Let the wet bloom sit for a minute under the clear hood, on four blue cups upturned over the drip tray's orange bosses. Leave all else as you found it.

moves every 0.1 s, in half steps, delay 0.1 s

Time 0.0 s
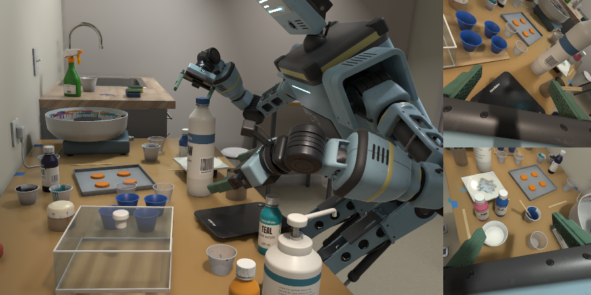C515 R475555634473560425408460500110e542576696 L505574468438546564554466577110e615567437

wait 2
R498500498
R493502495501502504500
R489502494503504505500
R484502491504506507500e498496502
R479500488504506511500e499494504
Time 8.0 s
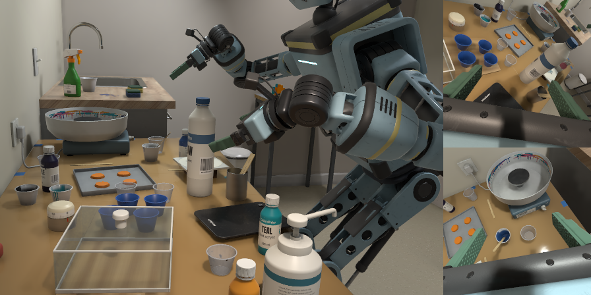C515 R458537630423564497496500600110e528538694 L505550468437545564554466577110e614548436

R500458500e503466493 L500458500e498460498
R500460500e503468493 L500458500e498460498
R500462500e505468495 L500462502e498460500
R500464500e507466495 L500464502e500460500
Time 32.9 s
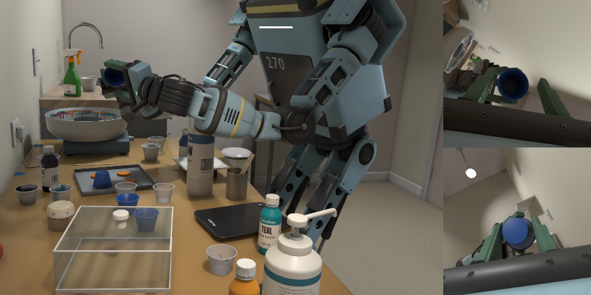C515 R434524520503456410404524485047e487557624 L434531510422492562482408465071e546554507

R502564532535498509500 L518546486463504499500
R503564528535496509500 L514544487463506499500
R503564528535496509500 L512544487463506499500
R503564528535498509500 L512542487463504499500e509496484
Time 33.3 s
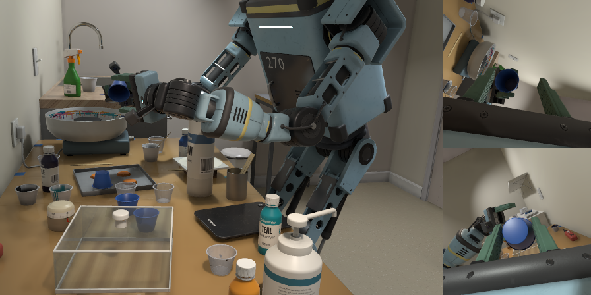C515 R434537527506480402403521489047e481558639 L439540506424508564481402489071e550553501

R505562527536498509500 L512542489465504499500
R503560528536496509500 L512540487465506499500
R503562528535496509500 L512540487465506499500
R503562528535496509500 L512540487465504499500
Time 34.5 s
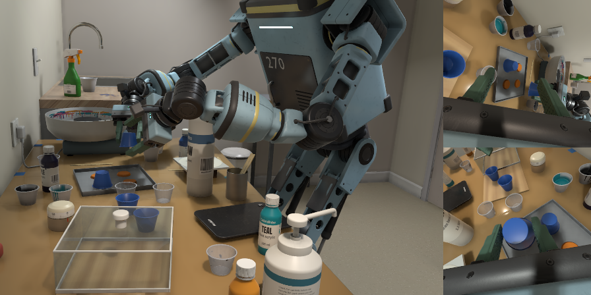C515 R436579547507558419400505495047e467543661 L446566497431558544482428567071e558551491

R502554530530498508500 L511538484465506499500
R503542524524498506500 L511538484465504499500e512506500
R502524512513498502500 L511538484463504499500
L511536484463504499500
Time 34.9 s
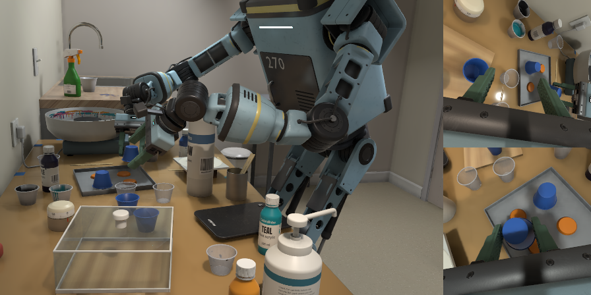C515 R436591554503575434400500495047e465541660 L449575494434569529484449584071e560551490

R500500500 L513538483463504499500
L513538483465506499500
L511538484465506499500
L511538482465504499500
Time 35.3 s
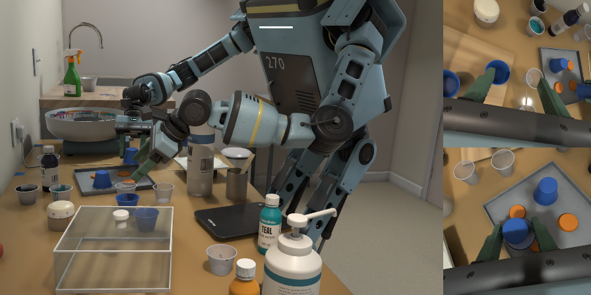C515 R437592554504576436400500494047e465541660 L452583490435575511487475596071e564552489

L511536484469504500500
L509530486476504501500
L505516493486502501500
L502504498494500499500
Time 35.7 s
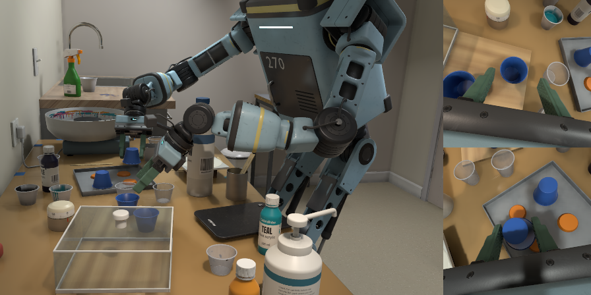C515 R437592554504576435400500494047e465541660 L454591486436576496490498600071e566554489

hold
hold
R502510481 L494508499
R502520461 L487516498
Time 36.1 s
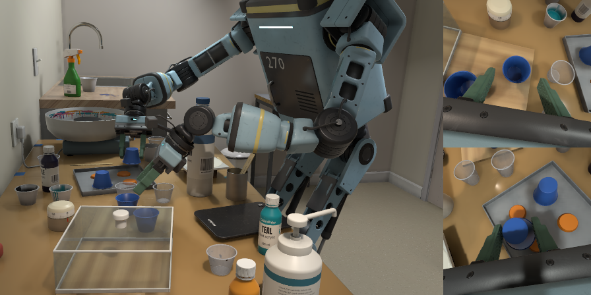C515 R436592554504576435400500494047e465541660 L454591486436576493490501600071e566554489

R503528444 L484522499
R503532442 L481524498
R504534458 L481524498
R502532479 L482522500500500500497
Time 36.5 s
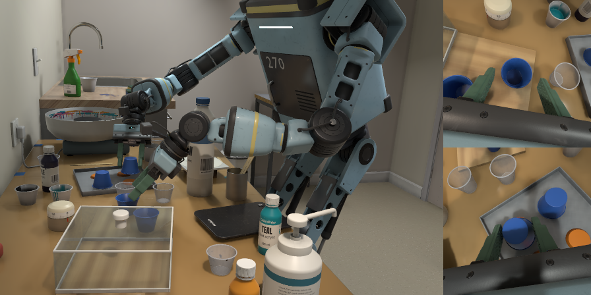C515 R437598543504576435400500494047e466543648 L451596485436577494490500600071e563554491

R501530494 L482524500500500500496
R502526498 L481524498
R500516500 L483520497500500500497
L487516498
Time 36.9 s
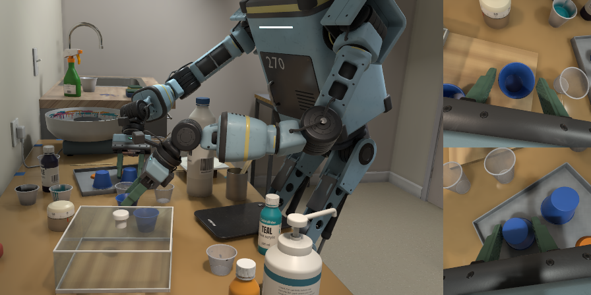C515 R437604540504576435400500494047e468545644 L447601485436577494491500600067e558554494

L492510500
hold
hold
R500506502502500500511 L500498500500500500497
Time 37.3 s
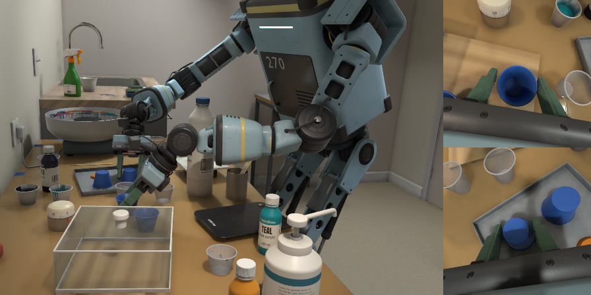C515 R437604540504576435400500494047e469546644 L445603484436577494490500600064e556553495

L500500500500500500496
hold
L500500500500500500497
hold
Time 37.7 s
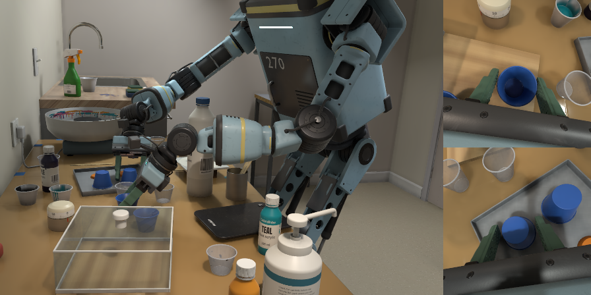C515 R437605541504576436400500494058e469546644 L445603484436577494490500600060e556553495

L500500500500500500497
hold
L500500500500500500497
hold
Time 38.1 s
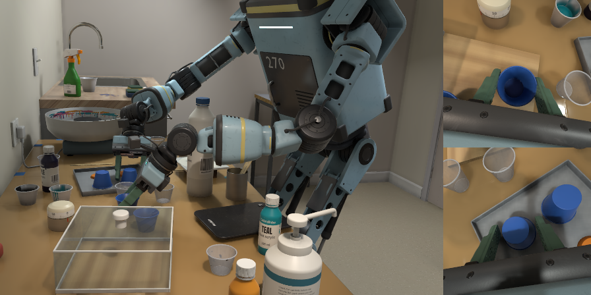C515 R437605541504576436400500494058e469546644 L445603485436577494491500600054e556553495

hold
R500496500 L500496500
R499480506 L500478500500500502500
R498460511500502498500 L500458500501500504500
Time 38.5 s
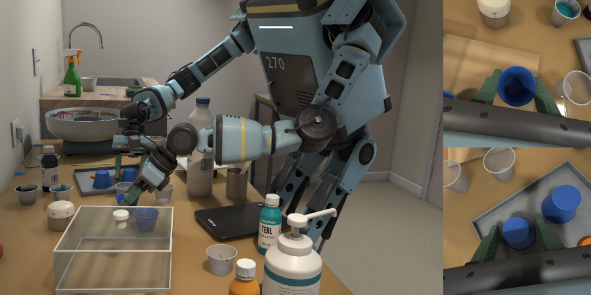C515 R438604541504576436400500494058e469546644 L445602485436577494491500600051e556553495

R498440513498504488500 L499438504503504514500
R502426508498506478505 L496428511507510523500
R503428504496508470500 L496436513510512531500
R504438497495510466500 L495444515511512535500
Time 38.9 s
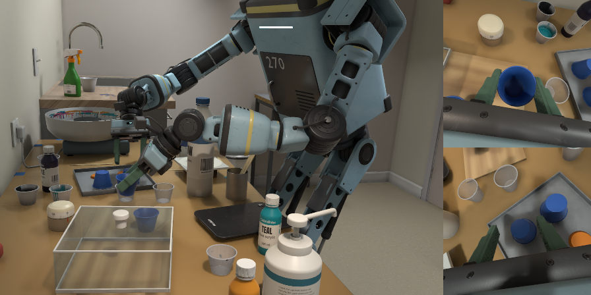C515 R438590543510575434401511498063e465542648 L444588486427568499496496600051e561553491

R501450496497510464500 L495452517509512535500
R502454491497510464500 L495454517509514533500
R502458491495510466500 L498454519511514533500
R502458491495510466500 L498452521511512535500
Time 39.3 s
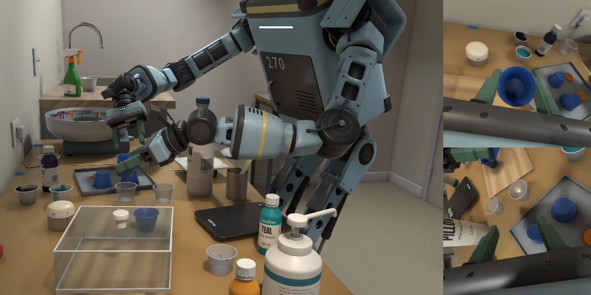C515 R438579542524568431407538505063e463539647 L443578490412547512508489599051e568554489

R502460491495510464500 L499444525509512535500
R502462491495510464500 L498438529509512535500
R503462493497510466500 L499430535509514535500
R502462491497510466500 L502422538509512533500
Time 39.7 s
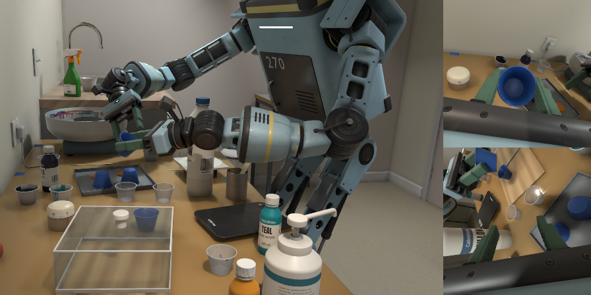C515 R439570540536558427421561510063e463538645 L442565496405521523520486597051e572553486

R500462492495510466500 L503410544511512533500
R500462492495510466500 L501406549511514533500
R501462494497510466500 L501404549509514535500
R500462492495510464500 L502404551509512535500
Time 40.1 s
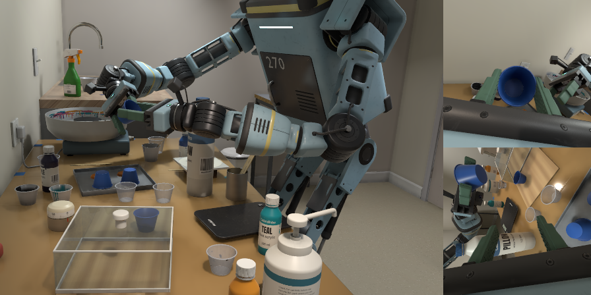C515 R439562538543545422441580514063e463538642 L443545506406495534534486593051e571557490

R500462492495510464500 L503406548509512535500
R498462492497510466500 L505412546508512531500
R498462492497510466500 L503432536507508525500
R498460492495510466500 L503450526505506517500
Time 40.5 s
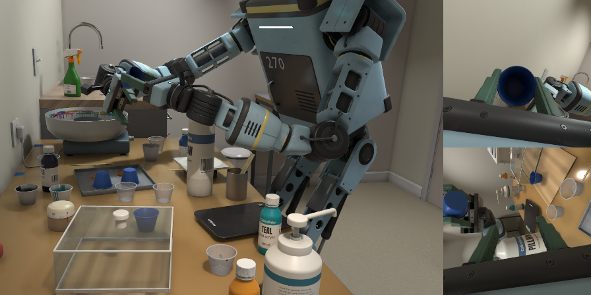C515 R439553537548531418466593515063e463538641 L443526517414471541545490589051e566562502

R498462492495510466500 L500476512504504507500
R498460492495510466500 L501492504501502504500
R498460490497510466500
R498458492497510466500
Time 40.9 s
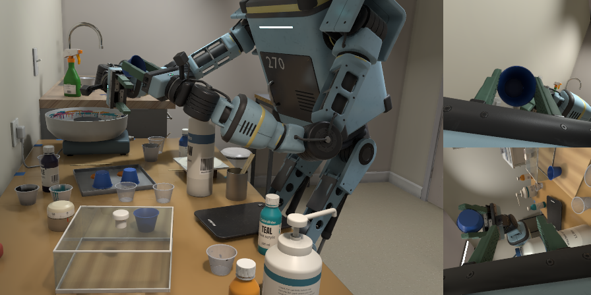C515 R439544535547516413492599514063e464539641 L444521519417465542548491587051e563563507

R496456493495512464500
R495458493495510464500
R494458491495510466500
R496456491496510468500
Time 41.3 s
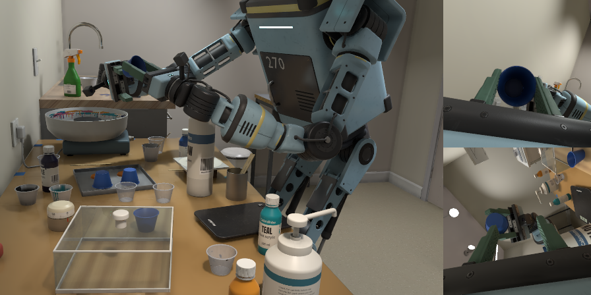C515 R438535533543501410520597511063e465540641 L444521520417465542548491587051e563564507

R496460493496510470500
R497466495497508474500
R497480496499504484500
hold
